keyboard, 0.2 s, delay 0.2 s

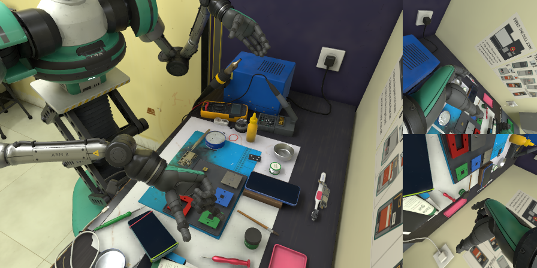R 9 504 304, 54 36 -75, 60 46 66, 72, tips 15 -12 123, 16 106 124, 6 44 74, -10 40 66, -21 39 60. L 142 330 795, 4 25 -97, -92 -36 -13, 96, tips 15 12 123, 21 -106 124, 4 -106 125, -13 -107 122, -28 -104 102. Camera 660, 0 66 76, 100 0 0

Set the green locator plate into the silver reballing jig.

R> d8 f4 w19 i8 q1 j2 x1
